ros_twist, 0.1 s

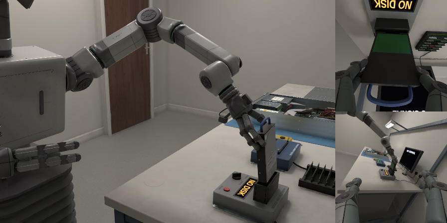R 483 -114 1101, 36 93 -7, 87 -31 38, 126, tips 0 -75 146, 12 74 147, -12 74 147. L 735 398 1030, 72 2 -69, 0 100 3, 95, tips 0 56 146, 12 -56 147, -12 -56 147. Camera 979 -447 1358, -55 78 -29, 82 58 0

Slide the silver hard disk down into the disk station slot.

right_twist: {linear: {x: 0.000, y: 0.000, z: 0.000}, angular: {x: 0.00, y: 0.00, z: 0.00}}
right_gripper: {position: 0.126}
right_thumb: {thumb_x: 0.000, thumb_y: 0.000, thumb_z: 0.000}
right_index: {index_x: 0.000, index_y: 0.000, index_z: 0.000}
right_middle: {middle_x: 0.000, middle_y: 0.000, middle_z: 0.000}
left_twist: {linear: {x: -0.001, y: -0.002, z: -0.023}, angular: {x: 0.00, y: 0.00, z: 0.00}}
left_gripper: {position: 0.080}
left_thumb: {thumb_x: 0.000, thumb_y: 0.000, thumb_z: 0.000}
left_index: {index_x: 0.000, index_y: 0.000, index_z: 0.000}
left_middle: {middle_x: 0.000, middle_y: 0.000, middle_z: 0.000}
